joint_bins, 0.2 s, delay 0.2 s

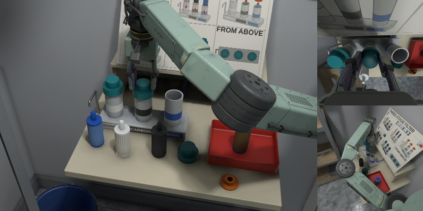R joints -53 117 82 87 63 99 -138, 745 38 167, 0 0 -100, -99 -17 0, 46. Torso joints 556. Base. Camera 398 799 791, 28 -71 -65, -93 -38 1

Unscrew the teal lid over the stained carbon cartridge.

128 123 123 129 133 131 168 100 128 128 128 128
